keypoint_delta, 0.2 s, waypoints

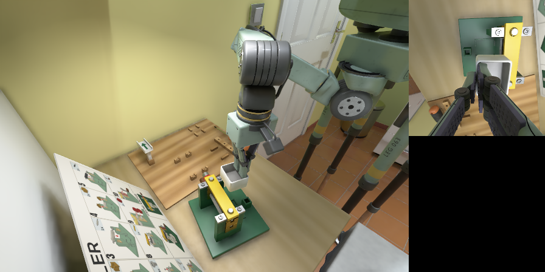R 89 350 321, -1 100 2, -93 0 -37, 2. Base. Camera 532, -1 62 78, 100 1 0

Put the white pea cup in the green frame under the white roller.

R505544495498500496507500498 B500500500
